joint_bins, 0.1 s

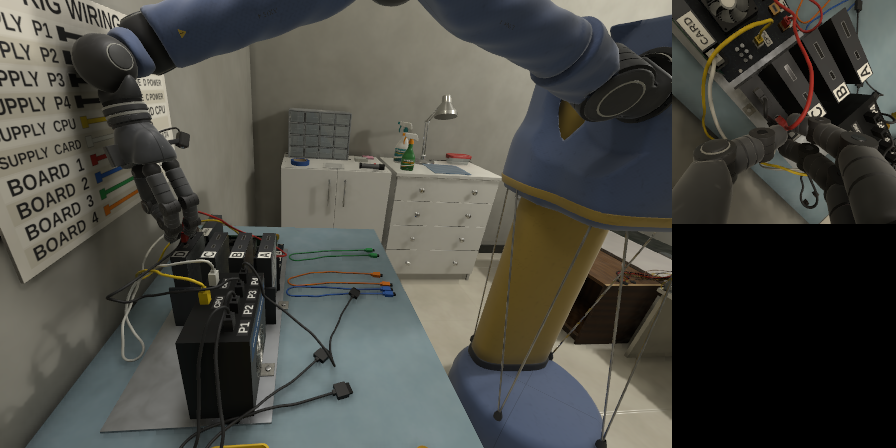R joints 151 68 109 45 62 69 101, 293 -1134 989, 9 28 -96, 60 75 28, 0, tips 0 -8 176, 15 12 178, -15 4 176. Torso joints 685. Base. Camera 787 -902 1231, -91 9 -41, 7 100 7

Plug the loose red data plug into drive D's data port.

122 124 126 133 128 120 127 0 128 128 128 128 128 128 128 128 128 128 128 128 128
